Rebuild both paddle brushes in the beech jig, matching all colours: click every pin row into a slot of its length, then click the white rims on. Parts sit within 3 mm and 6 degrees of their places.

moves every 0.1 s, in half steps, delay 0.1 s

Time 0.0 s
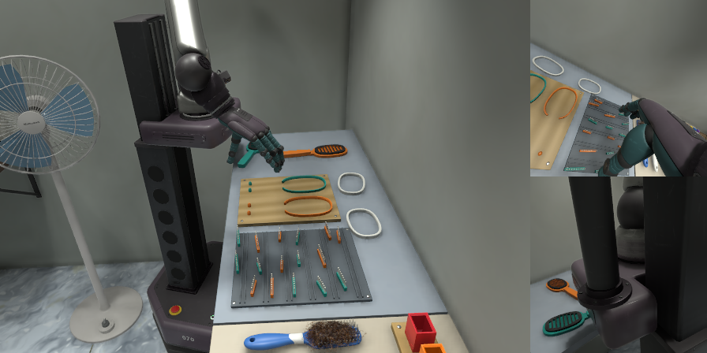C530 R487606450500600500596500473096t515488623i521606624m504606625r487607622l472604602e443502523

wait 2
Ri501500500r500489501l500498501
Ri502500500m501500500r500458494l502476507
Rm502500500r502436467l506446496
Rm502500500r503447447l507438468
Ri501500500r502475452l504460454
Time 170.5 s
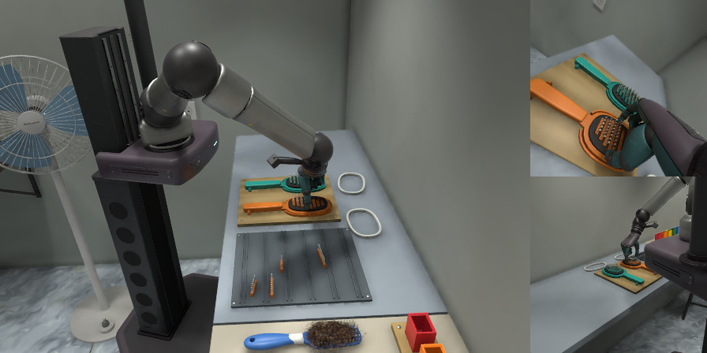C530 R519655483500600500499500600035t514512624i515581625m506544566r491540559l478541554e462546427

R499454474500498500500t500499500i500502500m500500503r500500502l500499501
R504456438500496500500m500500506r499500504l501498503
R507470402500492500500t501500500m500500506r499499504l500499504
R509484380500490500500m500500505l501499504
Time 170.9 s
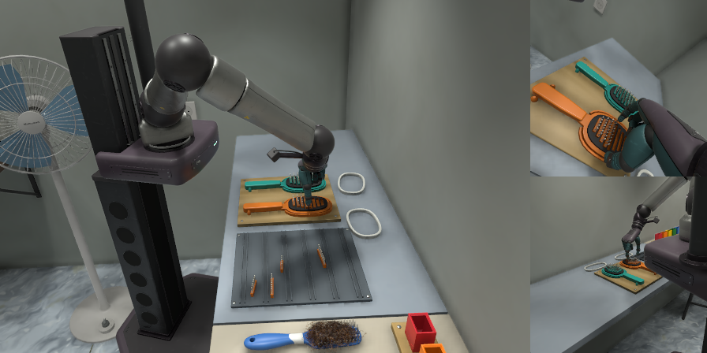C530 R519649479500600500499500600039t514509624i515584625m506543568r491540560l478540555e459543427

R509494370500490500500m500500503r500500502l500500502
R509500368500492500500m500500502r500500502l500500502
R509504368500492500500l500500501
R509506368498490500500m500500501r500500502
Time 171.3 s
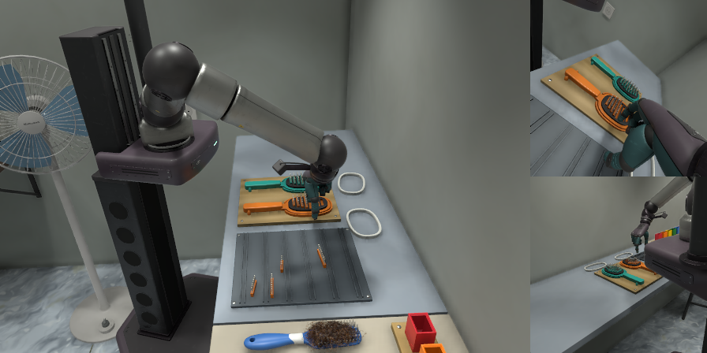C530 R521647458500600500493500600039t515509624i515584625m506543573r490539564l478539558e454547423

R510508376498490500500r500501501
R508508388498492502500r500501501
R505512412500494502500
R504518438
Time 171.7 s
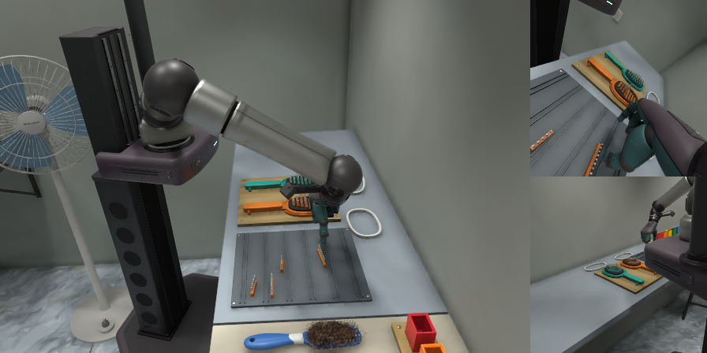C530 R523648437500600500488500599039t515509624i515584625m506543574r490540565l478539559e454553420

R503518464
R500512484498500500500
hold
hold
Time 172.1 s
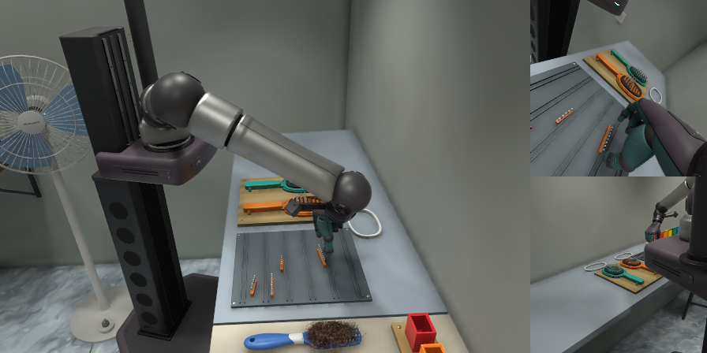C530 R524651428500600501486499599039t515509624i515584625m506543574r490540566l478539559e456558419

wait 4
R500498502
hold
hold
R496514501
R494528501t500501500i500499500
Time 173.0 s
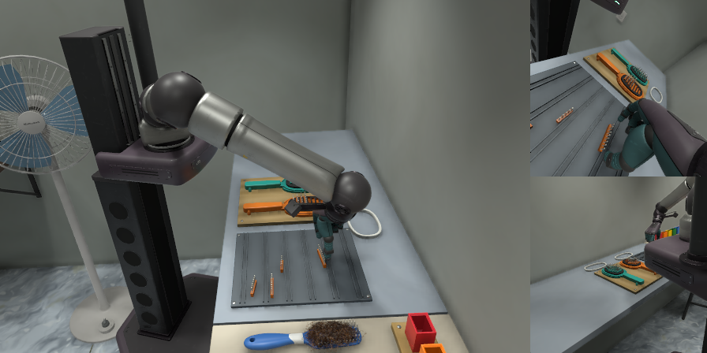C530 R524651428500600500487500599039t515509624i515584625m506543574r490540566l478539559e456558419

R494536501t500502500i500498500m500500499
R496532501t500501500i500499500m501500500
R498520502t500501500m501500500
R498510502m500500501
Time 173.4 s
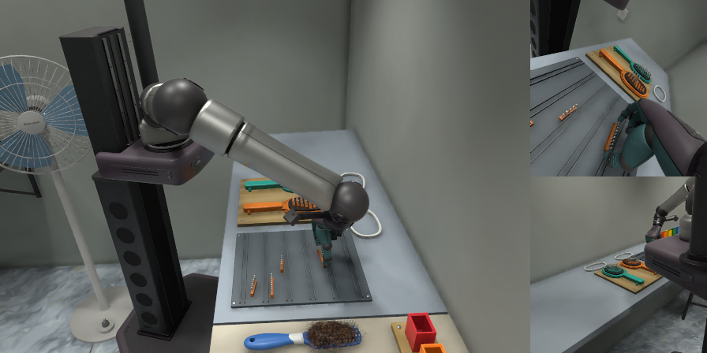C530 R523657428500600500487500599038t515510624i515583625m506543574r490540566l478539559e457560419

hold
Rt500505500i500495500
hold
Rt500505500i500495500
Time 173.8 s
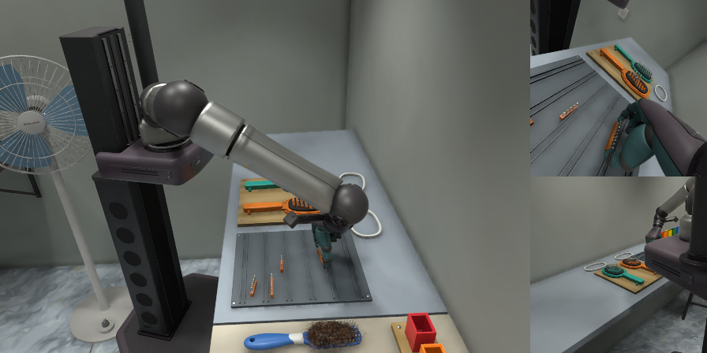C530 R523658428500600500487500599034t515512624i515581625m506543575r490540566l478539559e457561418

Rt500501500i500499500m500500499
Rr500500499
Rm500500498l501500499
hold
Rt500502500i500498500m500500498r500500499
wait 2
R499476504
R499454510e489476505
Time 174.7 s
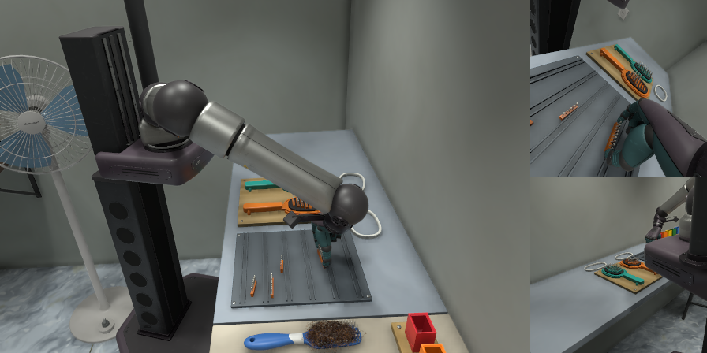C530 R523658428500600500487500599033t515513624i515580625m506543572r490540564l479539558e457561418

R501438542495502505500e494456513
R502440579493506511500e505442525
R506454614492510517500
R505470632491512519500
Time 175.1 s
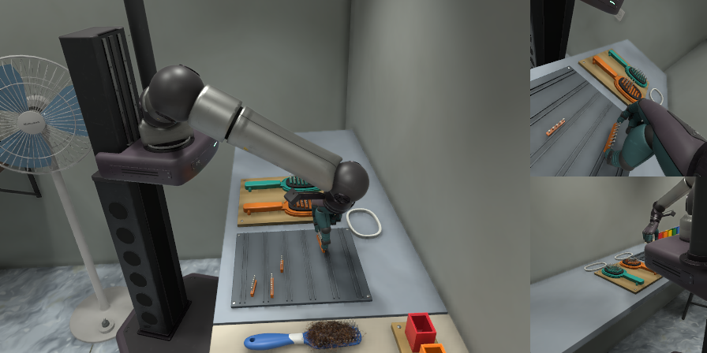C530 R523648436496600497488502599033t515513624i515580625m506543572r490540564l479539558e456555420

R504484642491512519500
R504490644491512519500
R504494644491512519500
R502498639491510519500
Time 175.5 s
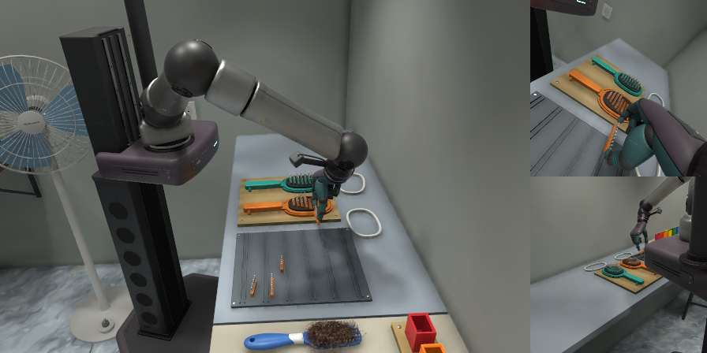C530 R524646459484598493495507600033t515513624i515580625m506543572r490540564l479539558e463546428

R500508627494510515500
R494520608495508511500
R491530573
R489534541
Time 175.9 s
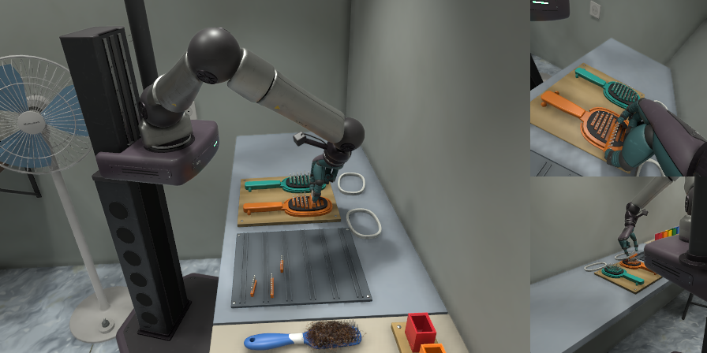C530 R524647478476596490499510599033t515513624i515580625m506543572r490540564l479539558e472543436

R490526515
hold
Rl500500499
hold
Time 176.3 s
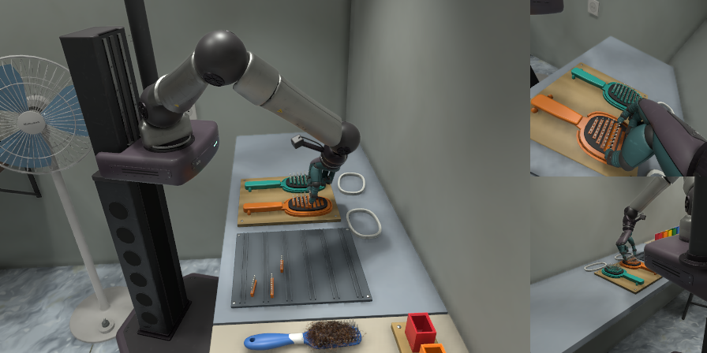C530 R522651483474596490500511599033t515513624i515580625m506543572r490540564l479539558e475544437

hold
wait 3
R498500500
hold
hold
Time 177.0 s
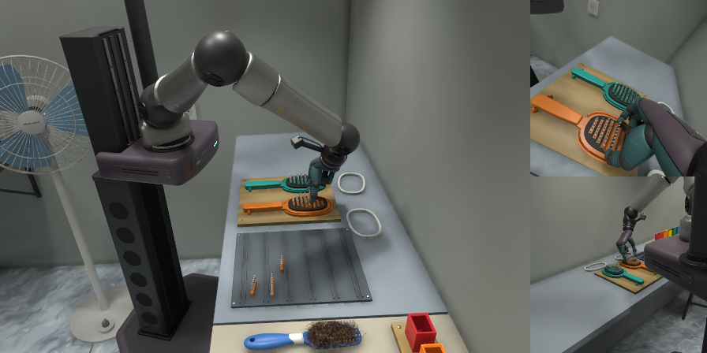C530 R522651483475596490500511599033t515513624i515580625m506543572r490540564l479539557e475544437

R502498502497498508500
R507498507494496513500
R511500511492496517500
R511500511494496513500
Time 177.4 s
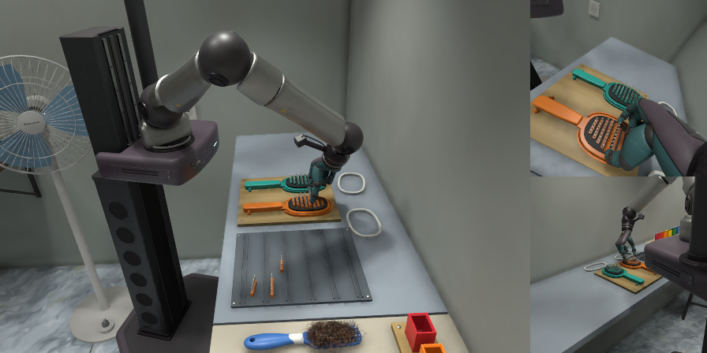C530 R523651483470595488498512599033t515513624i515580625m506543572r490540564l479539557e477545438

R499502504501496496500
R490502499509496477500
R483502492515498464500
R483502492517500460500i501498500
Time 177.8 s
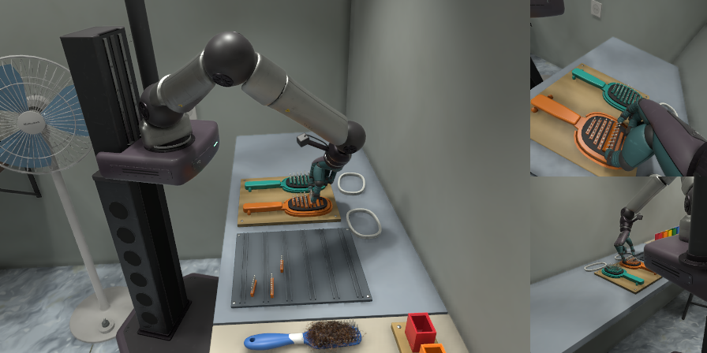C530 R523652484474596488496511599033t515513624i515580625m506543572r490540564l479539557e479545439

R485504492517502460500
R487504492517502462500
R491506495512502473500
R494506497
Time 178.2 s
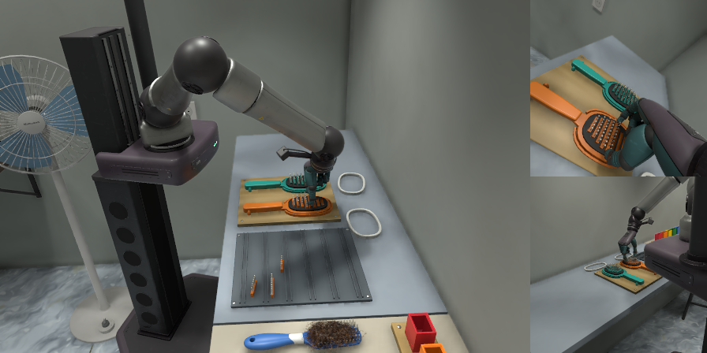C530 R522653483496600498499502600033t515513624i515580625m506543572r490540564l479539557e466545430

R498506500
hold
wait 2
R498504500t500503500i500496500
R498508500t500508499i500491499m500500499r500501499
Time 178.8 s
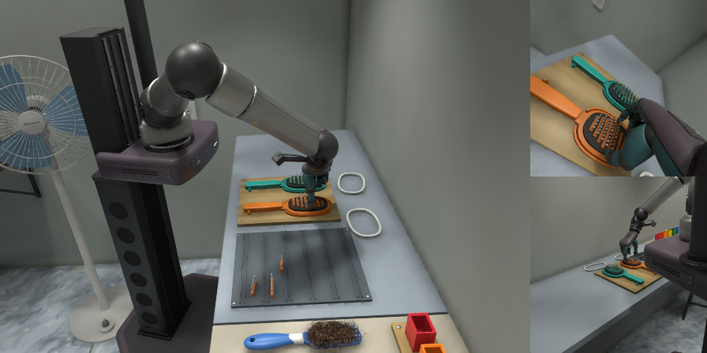C530 R522654483500600500499500600033t515513624i515580625m506543572r490540564l479539557e463547427

R498516500t501513499i501486498m500500497r500500497l500501498
R498520500t501514499i501485498
R498518500t501515499i501484498m500500497r500500497l501501498
R498514500m500500497r500500497l501501498
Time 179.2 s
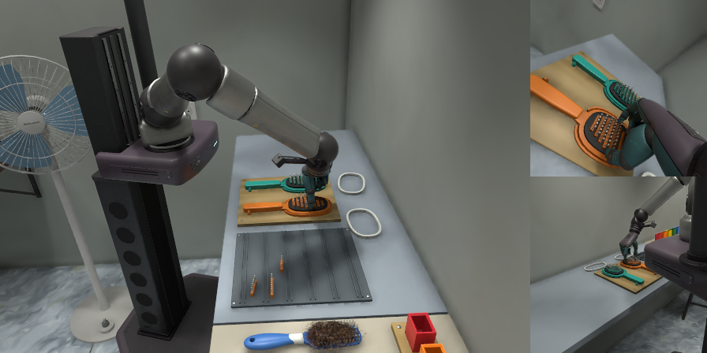C530 R522655483500600500499500600031t515515624i515579625m506543569r490540562l479540556e464548427

Rt501510499i501489499m500500497l500501498
Rt500507500i501492500r500501498l500500498
hold
Rm500501501r500501500l500500501
R498510498t500504500i500496500m500500501l500500501
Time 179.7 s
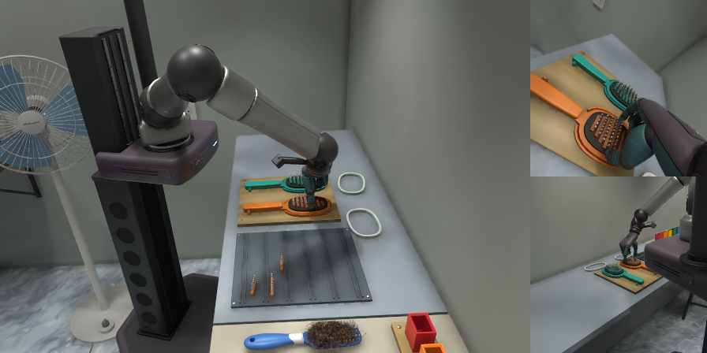C530 R522655483500600500499500600032t515514624i515579625m506544566r490541559l479541554e464548427

R498502498t500501500i500499500m500499500r500499500
R498498498t500498500i500502500m500500499r500499500
R498494500t500495500i500504500m500500499
R498484500
R498464500l500500499
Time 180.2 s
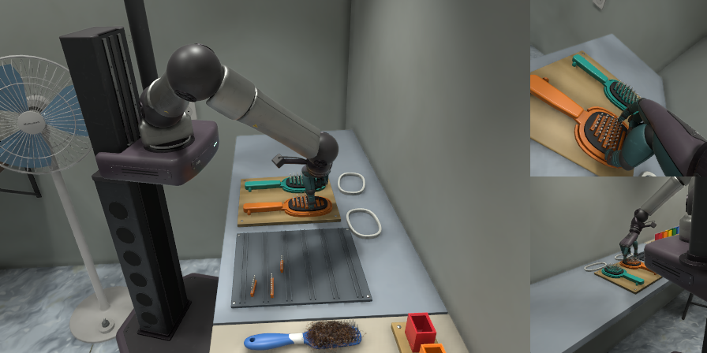C530 R522655483500600500499500600036t515511624i514582625m506544566r490540559l478541554e464548427

R494446485i500501500m500500502r500500502l500500501
R483436460m500500505
R471444428500502500500t501504500i501497500m500500508r500500507l501498506
R462464400t500509500i501492500m500500505r500500504l501499504e422488476
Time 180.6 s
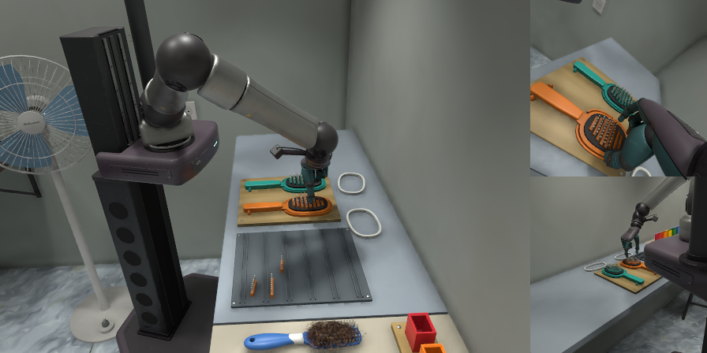C530 R520647479500600499499501600039t515509624i514584625m506543569r491540561l478541555e460543428

R456484385t500502500i501497500m500500504r500500504l501499504
R455496379500502500500t500507500i500492500m500501500r499500500l500501500
R453500379t500498500i500502500m500500501r500500501l500500501
R453502377500502500500
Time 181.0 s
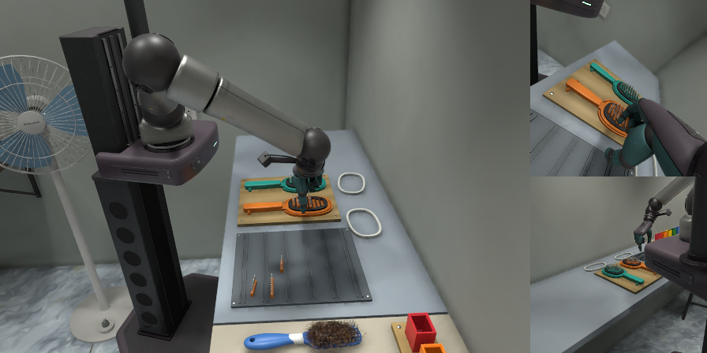C530 R514643460500600500500500600029t515516625i515576625m506544573r490540565l479540559e447542424

R453504377r500500501
R453504377
R455502379500502500500
R455502379
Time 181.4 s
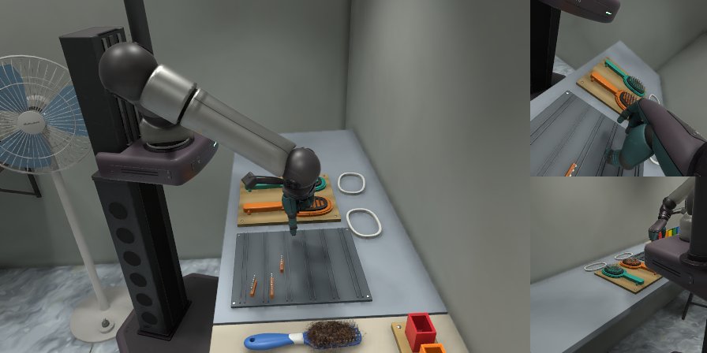C530 R506644439500600500501500600033t515513625i515580625m506543574r490540566l479539560e437544420

R455504379
R453506379498502502500
R456510387
R462518402
